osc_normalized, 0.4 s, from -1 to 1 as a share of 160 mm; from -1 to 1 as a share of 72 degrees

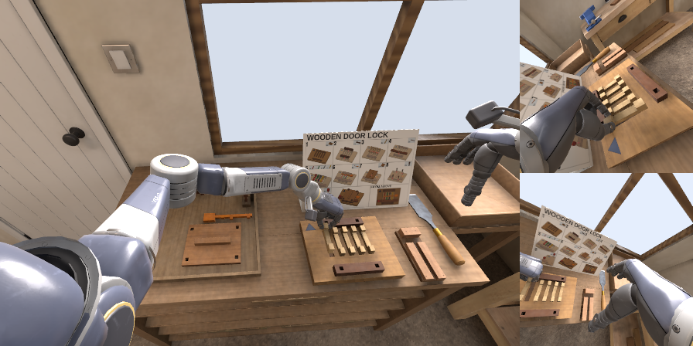R 531 -241 408, 0 0 -100, 100 0 0, 96, tips 15 -12 123, 21 106 124, 4 106 125, -13 107 122, -28 104 102. L 551 -44 92, -6 -7 -100, -38 92 -4, 3, tips 15 -34 125, 16 -58 126, 7 -45 63, -10 -42 56, -22 -41 51. Base. Head 20 45. Camera 112 26 729, 66 24 -71, 34 -94 0

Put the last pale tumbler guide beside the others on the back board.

[-0.001, -0.001, 0.000, 0.000, 0.000, 0.000, -1.00, 0.000, 0.000, 0.000, 0.000, 0.000, 0.000, 0.000, 0.000, 0.000, 0.000, 0.000, 0.000, 0.000, 0.000, 0.000, 0.038, -0.061, -0.126, 0.001, 0.002, 0.019, 0.99, 0.000, 0.000, 0.000, 0.000, 0.000, 0.000, 0.000, 0.000, 0.000, 0.000, 0.000, 0.000, 0.000, 0.000, 0.000, 0.000, 0.000, 0.000, 0.000, 0.000]
